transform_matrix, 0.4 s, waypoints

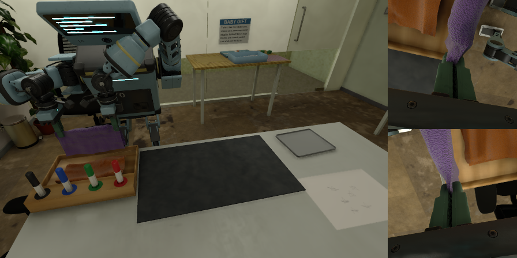R 384 -234 906, 0 0 -100, 100 2 0, 2. L 382 -19 906, -1 0 -100, -100 -3 1, 3. Base. Camera 1127 186 1351, -82 14 -55, 18 98 -2
right matrix: -0.024 1.000 0.004 0.384 1.000 0.024 0.000 -0.234 0.000 0.004 -1.000 0.906; gripper: 0.002
left matrix: 0.029 -1.000 -0.008 0.382 -1.000 -0.029 0.005 -0.019 -0.005 0.008 -1.000 0.906; gripper: 0.003
base: 0.000 0.000 0.000

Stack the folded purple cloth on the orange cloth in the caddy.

right matrix: -0.006 1.000 0.030 0.460 1.000 0.006 -0.005 -0.234 -0.005 0.030 -1.000 0.833; gripper: 0.001
left matrix: 0.016 -1.000 0.024 0.456 -1.000 -0.016 0.007 -0.019 -0.007 -0.024 -1.000 0.833; gripper: 0.001
